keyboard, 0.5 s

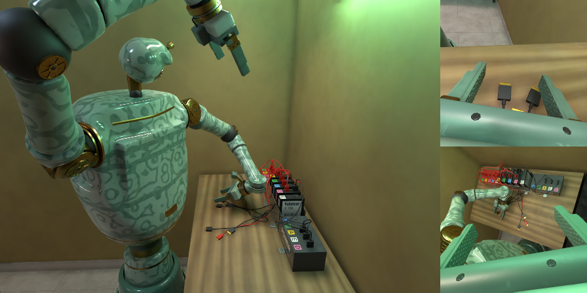R 25 9 627, 39 78 49, 46 29 -84, 110. L -14 639 1054, -83 47 31, 35 0 94, 76. Base. Camera 700, -1 34 94, 100 2 0

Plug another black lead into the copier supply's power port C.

L> d7 f28 s6 q1 x40
